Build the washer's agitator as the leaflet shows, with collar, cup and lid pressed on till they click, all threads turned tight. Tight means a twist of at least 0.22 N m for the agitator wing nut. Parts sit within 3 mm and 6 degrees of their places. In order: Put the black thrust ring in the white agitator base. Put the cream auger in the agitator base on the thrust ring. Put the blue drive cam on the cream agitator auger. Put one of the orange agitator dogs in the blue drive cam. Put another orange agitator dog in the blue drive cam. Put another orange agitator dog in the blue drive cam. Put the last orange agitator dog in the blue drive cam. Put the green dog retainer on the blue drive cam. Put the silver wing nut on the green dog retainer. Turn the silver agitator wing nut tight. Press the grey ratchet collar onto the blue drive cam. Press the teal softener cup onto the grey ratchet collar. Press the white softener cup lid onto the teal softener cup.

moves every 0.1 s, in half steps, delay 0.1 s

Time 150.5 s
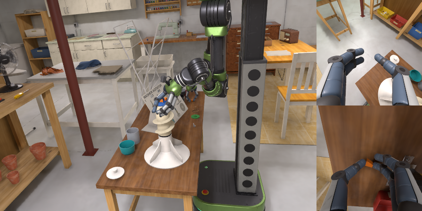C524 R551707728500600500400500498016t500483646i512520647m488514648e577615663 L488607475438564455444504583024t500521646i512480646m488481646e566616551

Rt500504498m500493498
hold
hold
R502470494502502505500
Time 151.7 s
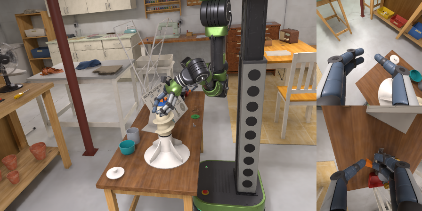C524 R546679721474596508404474505016t500484645i512520647m488513648e589616645 L488607475438564455444504583024t500521646i512480646m488481646e566616551

R429366484512514546500
R424368482511514548500
R420372481511514548500
R414378473510516546500
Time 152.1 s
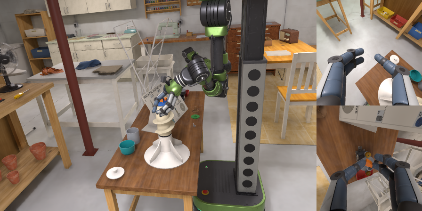C524 R535657719453587517413451510016t500484645i512520647m488513648e592615640 L488607475438564455444504583024t500521646i512480646m488481646e566616551

R411384465506516544500
R405396450503518541500
R401408436497518539500
R400426417491520533500
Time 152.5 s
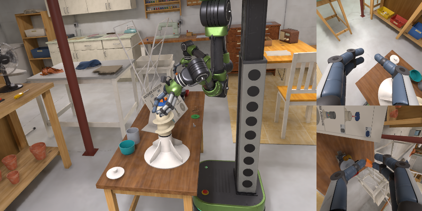C524 R521639714436572525428432514016t500484645i512520647m488513648e595615639 L488607475438564455444504583024t500521646i512480646m488481646e566616551

R403442401486520529500
R408460386481520523500
R416474374477522517500
R426482365474522514500
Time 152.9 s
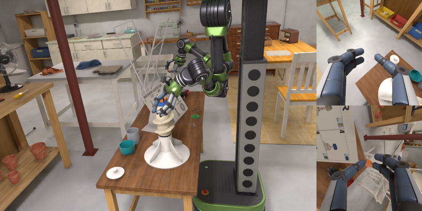C524 R505628700428563530442422526016t500484645i512520647m488513648e599615642 L488607475438564455444504583024t500521646i512480646m488481646e566616551

R434490359471522509500
R444494356470520507500
R451496352470520502500
R458496350468520500500
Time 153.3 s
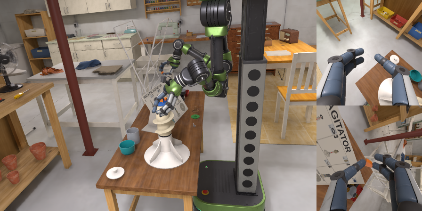C524 R494625679428563530451424543016t500484645i512520647m488513648e600615647 L488607475438564455444504583024t500521646i512480646m488481646e566616551

R465496349469520498500
R470496346468520493500
R473496345469518491500
R475494345470518490500
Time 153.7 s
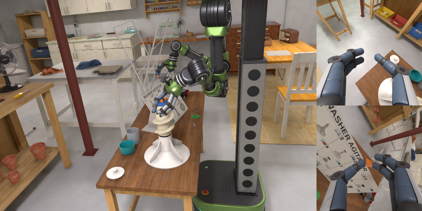C524 R489625655432568528457433560016t500484645i512520647m488513648e595616652 L488607475438564455444504583024t500521646i512480646m488481646e566616551

R477492346469518487500
R477486346469520485500
R475484345470518483500
R472478347473518480500
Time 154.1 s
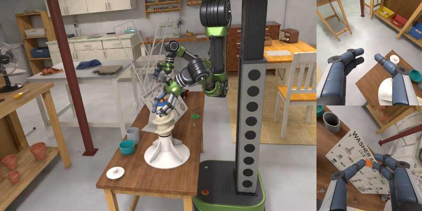C524 R485624631440576523460446574016t500484645i512520647m488513648e583616651 L488607475438564455444504583024t500521646i512480646m488481646e566616551

R472474349474518478500
R472470349474516476500
R471466350475516474500
R470462352477514473500
